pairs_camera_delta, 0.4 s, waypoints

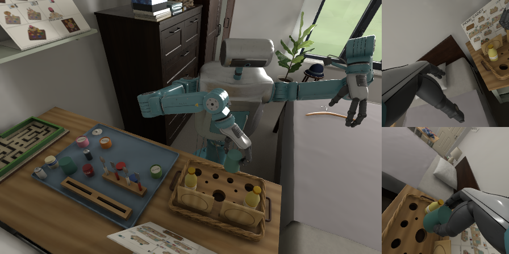R 158 104 674, -5 75 66, 76 46 -46, 47, tips 15 16 124, 21 78 125, 4 78 125. L 540 -51 675, -4 75 66, 2 -66 75, 96, tips 15 12 123, 21 -106 124, 4 -106 125. Base. Camera 778, 4 -75 -66

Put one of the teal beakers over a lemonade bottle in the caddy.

R: position x=+73 y=+40 z=-50 rotation rx=-0.5 ry=+0.1 rz=-0.2 grip=-15 thumb thumb_x=+1 thumb_y=+12 thumb_z=-2 index index_x=+0 index_y=-7 index_z=-1 middle middle_x=+0 middle_y=-5 middle_z=-1 | L: position x=+0 y=+0 z=+0 rotation rx=+0.0 ry=+0.0 rz=+0.1 | base forward=+0 left=+0 turn_left=+0.0
